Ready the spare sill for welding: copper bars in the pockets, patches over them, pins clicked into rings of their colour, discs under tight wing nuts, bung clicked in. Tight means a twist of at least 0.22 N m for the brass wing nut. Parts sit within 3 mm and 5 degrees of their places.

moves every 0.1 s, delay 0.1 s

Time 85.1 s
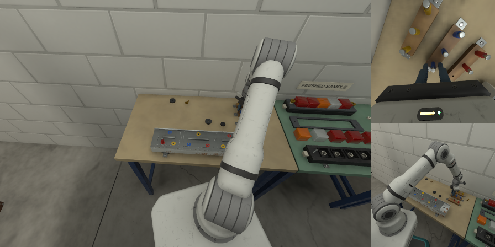C551 R582680414500600500558500419026e556558350 E485552

hold
hold
hold
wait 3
R500491499
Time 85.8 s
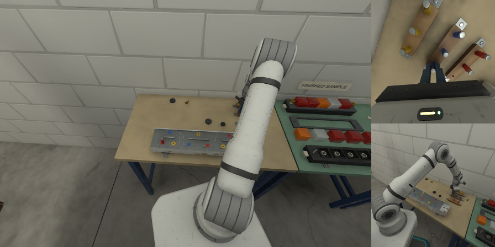C551 R582680414500600500558500419011e556558350 E485552

R499482499
R493477496500498500500
R484479493500496500500
R471484488500493500500
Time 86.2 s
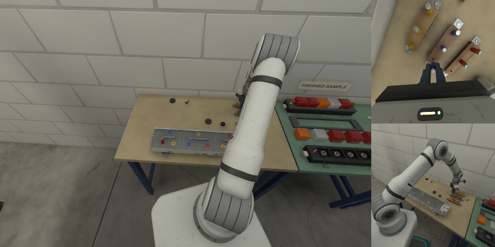C551 R581674413500600500559500419012e554554348 E485552

R459489483499490500500
R452492479499489500500
R450493479500488500500
R450493478500488500500
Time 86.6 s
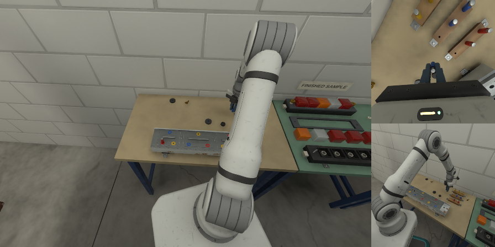C552 R563668406500600500570500429012e546545343 E485552

R450493478500488501500
R450492478499488501500
R450492479499488501500
R449493479500488500500
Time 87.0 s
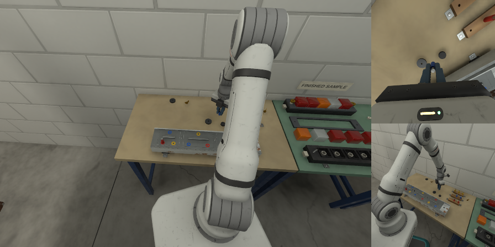C551 R542665397500600500582500442012e535537337 E485552

R449493479500488500500
R450492479500488500500
R451492479500488501500
R450493479500489501500
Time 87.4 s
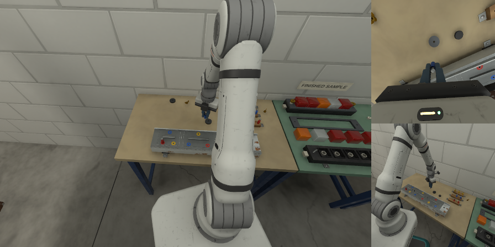C551 R521662388501600500590499457012e524532330 E485552

R450493479500488501500
R450493478499488500500
R450492478499488500500
R450493479500488501500
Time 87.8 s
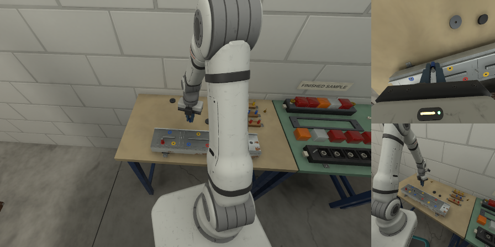C551 R500659379501600500596499473012e514528324 E485552

R452495480500488501500
R458501482500489501500
R465507486500491500500
R476511491500495500500
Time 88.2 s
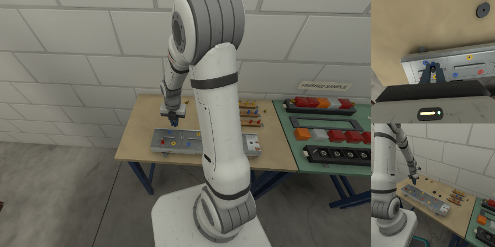C551 R483658372500600500599500488012e505526318 E485552

R487511495
R495507498
hold
hold
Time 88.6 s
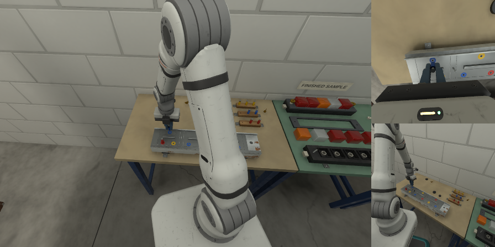C551 R476662369500600500600500492012e501528320 E485552

hold
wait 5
R500505500
R500510499
R500512499
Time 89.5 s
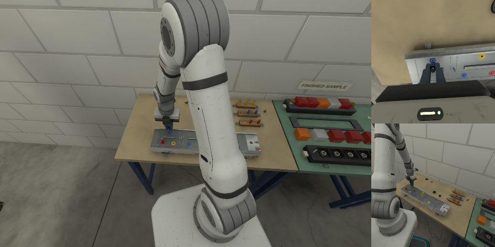C551 R476663370500600500600500492012e500529320 E485552

R500510500
R500509500
R500509500
R500510500
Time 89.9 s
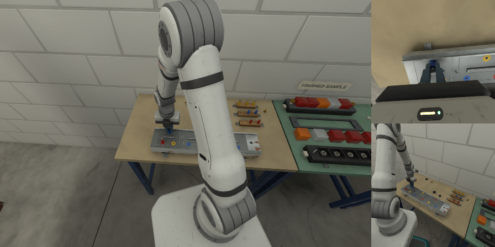C551 R476667370500600500600500492012e499531323 E485552

R500511500
hold
hold
R500503500
R500500500
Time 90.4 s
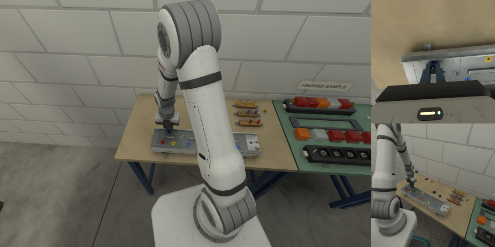C551 R476669370500600501600500492012e498532325 E485552

R500499500
hold
hold
R500499500500500500510
hold
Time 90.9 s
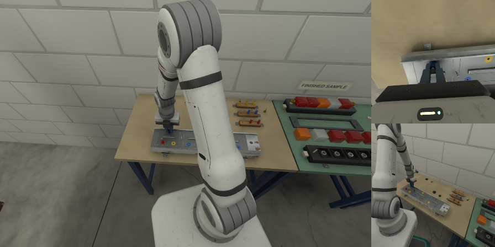C551 R476669369500600500600500492012e498531324 E485552

hold
hold
hold
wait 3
R500491500
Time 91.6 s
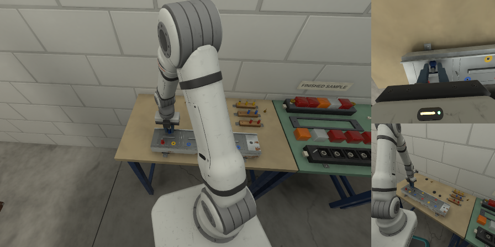C551 R476668369500600500600500492022e498531324 E485552

R501482501500500500504
R505476503500501500500
R511478506500502500500
R522486513500504500500
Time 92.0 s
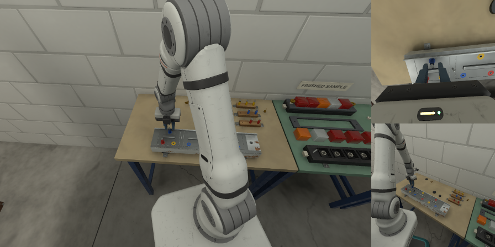C551 R477661370500600500600500491026e501528320 E485552

R533495519500506500500
R542501524500508500500
R546504527500509500500
R547505528500509500500
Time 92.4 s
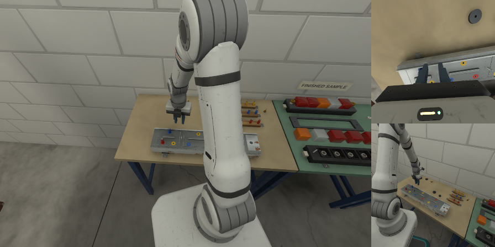C551 R491659378500600500598500482026e508528321 E485552

R547505528500509500500
R547505528500508499500
R547505528500508499500
R547505528500509499500
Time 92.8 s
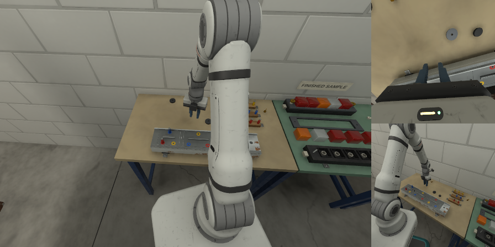C551 R511661390500600500595500470026e517531329 E485552

R547505528500509500500
R547505527500509500500
R547505528501509500500
R547505528501509499500
